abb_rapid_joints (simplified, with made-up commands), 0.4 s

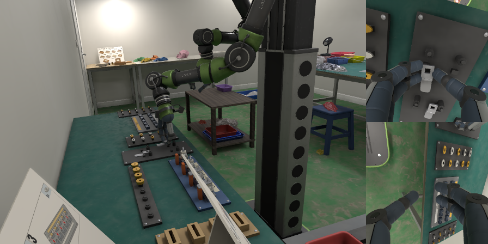R joints -10 -46 143 0 -108 2, 224 -199 189, 47 7 -88, 87 12 48, 26, tips 0 -22 145, 12 21 147, -12 21 147. L joints -38 15 66 -27 -107 -48, 443 -2 34, 0 -4 -100, -11 99 -4, 14, tips 0 17 145, 12 -14 147, -12 -15 147. Torso joints 771. Base. Camera 706 1007 450, -30 -90 -31, -94 33 -6
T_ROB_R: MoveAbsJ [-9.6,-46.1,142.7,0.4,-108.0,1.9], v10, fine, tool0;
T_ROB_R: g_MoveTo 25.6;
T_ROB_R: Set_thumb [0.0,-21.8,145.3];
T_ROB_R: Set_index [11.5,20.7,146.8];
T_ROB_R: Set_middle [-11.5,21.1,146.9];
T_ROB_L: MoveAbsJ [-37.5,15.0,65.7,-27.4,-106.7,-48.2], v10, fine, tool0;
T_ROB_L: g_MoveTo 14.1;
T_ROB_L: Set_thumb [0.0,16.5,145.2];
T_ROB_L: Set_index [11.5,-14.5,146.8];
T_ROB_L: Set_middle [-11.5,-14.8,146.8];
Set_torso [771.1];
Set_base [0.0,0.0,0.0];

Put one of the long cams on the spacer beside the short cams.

T_ROB_R: g_MoveTo 25.5;
T_ROB_R: Set_index [11.5,20.4,146.7];
T_ROB_R: Set_middle [-11.5,20.8,146.9];
T_ROB_L: MoveAbsJ [-29.4,5.9,86.3,-33.0,-111.5,-63.7], v300, fine, tool0;
T_ROB_L: g_MoveTo 0.0;
T_ROB_L: Set_thumb [0.0,6.0,141.4];
T_ROB_L: Set_index [11.5,-6.3,143.8];
T_ROB_L: Set_middle [-11.5,-5.8,143.7];
